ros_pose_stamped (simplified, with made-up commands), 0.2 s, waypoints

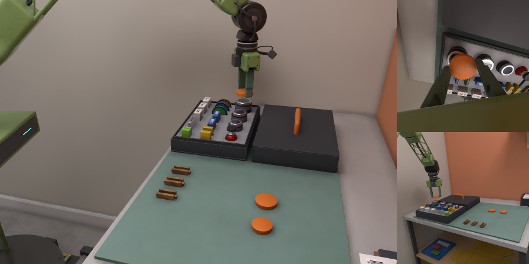R 917 208 942, 0 0 -100, 28 -96 0, 55. Base. Camera 834 -883 1332, -6 90 -44, 100 6 -1
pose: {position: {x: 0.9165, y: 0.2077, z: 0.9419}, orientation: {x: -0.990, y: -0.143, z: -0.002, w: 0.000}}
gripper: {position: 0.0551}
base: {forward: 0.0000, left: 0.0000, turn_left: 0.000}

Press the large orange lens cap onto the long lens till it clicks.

pose: {position: {x: 0.9154, y: 0.2212, z: 0.9313}, orientation: {x: -0.988, y: -0.152, z: -0.002, w: 0.001}}
gripper: {position: 0.0452}
base: {forward: 0.0000, left: -0.0001, turn_left: 0.000}
